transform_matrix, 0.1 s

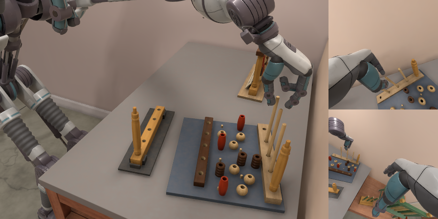R 643 -392 512, 0 0 -100, 100 0 0, 119, tips 21 -14 152, 30 130 154, 6 130 155. L 991 13 226, 0 -2 -100, -97 -22 1, 10, tips 21 -37 153, 23 -79 155, 9 -54 93. Base. Camera 1012 -674 627, -38 73 -57, 89 46 0
right matrix: 0.000 1.000 -0.001 0.643 1.000 0.000 -0.003 -0.392 -0.003 -0.001 -1.000 0.512; gripper: 0.119; thumb: 0.021 -0.014 0.152; index: 0.030 0.130 0.154; middle: 0.006 0.130 0.155
left matrix: 0.223 -0.975 -0.002 0.991 -0.975 -0.223 -0.018 0.013 0.017 0.006 -1.000 0.226; gripper: 0.010; thumb: 0.021 -0.037 0.153; index: 0.023 -0.079 0.155; middle: 0.009 -0.054 0.093
base: 0.000 0.000 0.000

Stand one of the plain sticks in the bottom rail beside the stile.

right matrix: 0.000 1.000 -0.001 0.644 1.000 0.000 -0.003 -0.391 -0.003 -0.001 -1.000 0.512
left matrix: 0.223 -0.975 -0.002 0.994 -0.975 -0.223 -0.020 0.013 0.019 0.006 -1.000 0.205; gripper: 0.009; thumb: 0.021 -0.036 0.153; index: 0.023 -0.078 0.155; middle: 0.009 -0.054 0.094
